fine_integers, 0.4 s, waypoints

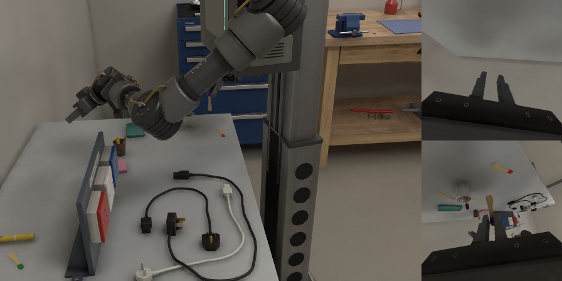R 63 -300 136, 61 53 -59, -64 77 3, 11. L 558 -204 154, 66 -42 -63, 54 84 1, 24. Base. Camera 502 1205 753, -24 -85 -46, -96 28 -2
6315,-29962,13587,-7454,21026,4141,1144,55845,-20364,15399,6390,21760,-2965,2439,0,0,0

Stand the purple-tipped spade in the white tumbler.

10697,-33661,13676,-7652,20885,4046,947,55884,-20326,15343,6393,21766,-2960,2439,25,-3,1
